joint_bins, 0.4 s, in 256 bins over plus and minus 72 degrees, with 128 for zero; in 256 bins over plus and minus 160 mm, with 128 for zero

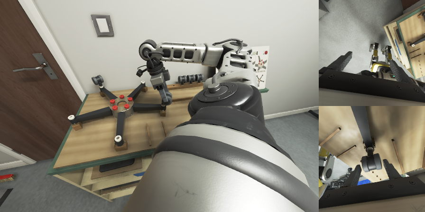R joints 58 93 -55 116 -87 112 0, 265 -452 145, -31 -13 -94, 41 -91 -1, 64. L joints 169 40 -124 90 -34 115 -136, 296 234 484, 0 0 -100, 0 -100 0, 110. Torso joints 369. Base. Head -60 42. Camera 82 -73 449, 37 -64 -67, -87 -50 0

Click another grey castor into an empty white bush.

130 128 132 127 130 134 128 149 128 128 128 128 128 128 128 255 128 128 128 128 128 128
